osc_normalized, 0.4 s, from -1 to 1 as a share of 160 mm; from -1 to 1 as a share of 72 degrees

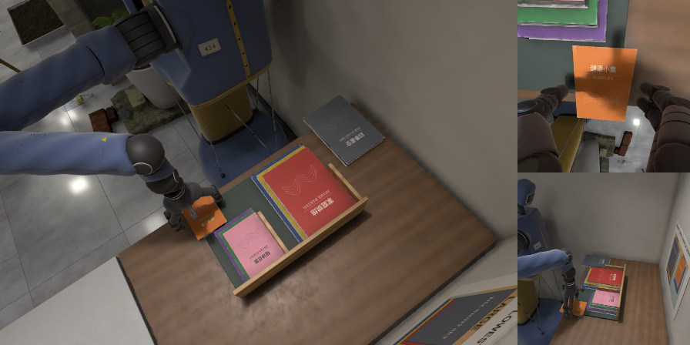R 526 -366 54, 0 6 -100, -1 -100 -6, 121, tips 0 -73 177, 15 71 178, -15 71 178. Base. Camera 958 -301 992, -41 16 -90, 55 83 -10

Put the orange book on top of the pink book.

[0.000, 0.006, -0.151, 0.007, 0.001, 0.000, -0.59, 0.000, 0.000, 0.000, 0.000, 0.000, 0.000, 0.000, 0.000, 0.000, 0.000, 0.000, 0.000]
